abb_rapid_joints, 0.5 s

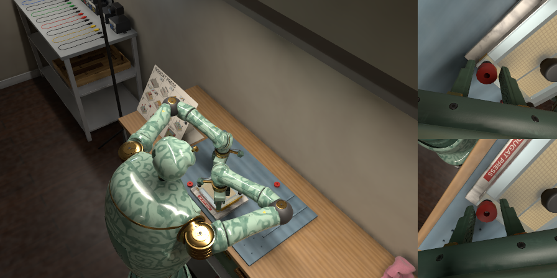R joints 101 20 -95 127 121 -103 -4, 323 -36 954, 0 0 -100, 60 80 0, 39. L joints 108 31 -104 109 122 -94 49, 448 108 954, 1 0 -100, -83 -55 0, 39. Torso joints 299. Base. Camera -317 -775 2354, 43 55 -71, 80 -59 2
T_ROB_R: MoveAbsJ [100.6,19.7,-94.8,126.7,121.2,-103.3,-3.6], vmax, fine, tool0;
T_ROB_R: g_MoveTo 39.0;
T_ROB_L: MoveAbsJ [107.7,31.0,-103.6,109.4,122.2,-94.2,48.9], vmax, fine, tool0;
T_ROB_L: g_MoveTo 39.0;
Set_torso [299.3];
Set_base [0.0,0.0,0.0];

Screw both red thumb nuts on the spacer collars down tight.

T_ROB_R: MoveAbsJ [94.7,20.0,-89.4,127.0,122.6,-111.4,-38.4], vmax, fine, tool0;
T_ROB_R: g_MoveTo 18.0;
T_ROB_L: MoveAbsJ [112.3,29.8,-109.1,109.5,122.9,-89.0,79.3], vmax, fine, tool0;
T_ROB_L: g_MoveTo 18.0;
Set_base [0.0,0.1,0.0];
